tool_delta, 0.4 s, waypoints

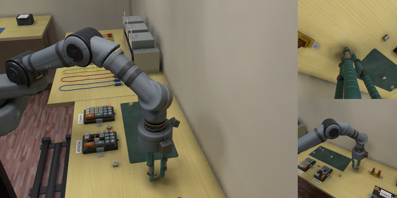R 15 663 580, 0 100 0, -100 0 4, 30. Base. Camera 687, 0 54 84, 100 1 0

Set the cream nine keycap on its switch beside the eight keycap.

R500499507500500500488 B500500500
